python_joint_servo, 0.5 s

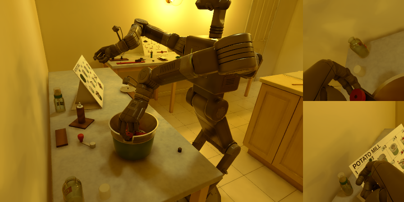R joints 120 57 -118 123 -137 86 -17, 526 -296 333, 74 20 -64, 26 -97 0, 27, tips 16 17 106, 16 76 107, 6 44 74, -10 40 66, -22 39 60. L joints 109 31 -124 104 -117 72 -70, 516 172 168, -1 0 -100, -87 -49 0, 20, tips 15 -27 124, 24 -63 125, 6 -62 125, -10 -42 56, -22 -42 51. Torso joints 379. Base. Camera 722 721 584, -43 -80 -43, -89 45 5
right.servo_j([2.089, 0.994, -2.053, 2.151, -2.398, 1.494, -0.300])
right.gripper.move(0.027)
right.move_thumb(0.016, 0.017, 0.106)
right.move_index(0.016, 0.076, 0.107)
right.move_middle(0.006, 0.044, 0.074)
right.move_ring(-0.010, 0.040, 0.066)
right.move_little(-0.022, 0.039, 0.060)
left.servo_j([1.907, 0.535, -2.158, 1.821, -2.047, 1.265, -1.222])
left.gripper.move(0.020)
left.move_thumb(0.015, -0.027, 0.124)
left.move_index(0.024, -0.063, 0.125)
left.move_middle(0.006, -0.062, 0.125)
left.move_ring(-0.010, -0.042, 0.056)
left.move_little(-0.022, -0.042, 0.051)
torso.move(0.379)
base.move(0.000, 0.000, 0.000)

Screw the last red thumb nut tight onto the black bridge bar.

right.servo_j([2.091, 0.994, -2.052, 2.150, -2.396, 1.494, -0.302])
right.gripper.move(0.028)
right.move_index(0.017, 0.077, 0.107)
right.move_little(-0.021, 0.039, 0.060)
left.servo_j([1.939, 0.767, -2.210, 1.841, -1.954, 0.648, -2.233])
left.gripper.move(0.006)
left.move_thumb(0.016, -0.048, 0.118)
left.move_index(0.021, -0.051, 0.121)
left.move_middle(0.006, -0.052, 0.121)
left.move_ring(-0.011, -0.043, 0.056)
left.move_little(-0.022, -0.041, 0.051)
torso.move(0.378)
